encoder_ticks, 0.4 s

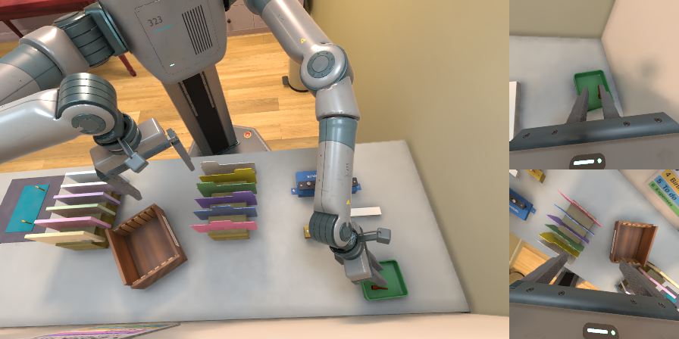R joints 107 51 -91 127 -74 93 -104, 468 -234 275, 0 0 -100, 0 -100 0, 128. L joints 87 -1 -122 42 68 -60 121, 905 113 57, 54 34 -77, 78 -53 32, 26. Torso joints 706. Base. Camera 823 -132 789, -44 16 -88, 51 85 -10
3269,2627,1009,3492,1205,3107,869,128,3034,2035,665,2522,2823,1362,3430,26,706,0,0,2048

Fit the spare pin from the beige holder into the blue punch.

3270,2627,1009,3491,1206,3107,868,128,3109,2102,713,2690,2942,1289,3414,26,705,0,0,2048
